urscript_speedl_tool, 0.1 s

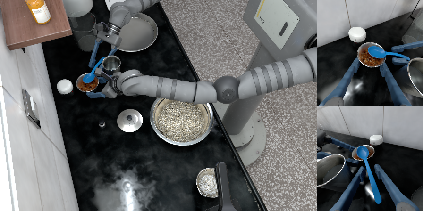R -260 1032 740, -42 51 -75, -87 0 49, 30. L -250 1035 635, -67 67 33, 44 0 90, 66. Camera 1941, 1 88 47, 100 -1 0

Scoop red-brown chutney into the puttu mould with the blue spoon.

speedl(in_tool([0.002, 0.001, -0.028, 0.08, 0.14, -0.06]), a=5) # right
rq_move(193) # right
speedl(in_tool([0.000, 0.000, 0.000, 0.00, 0.00, 0.00]), a=5) # left
rq_move(120) # left
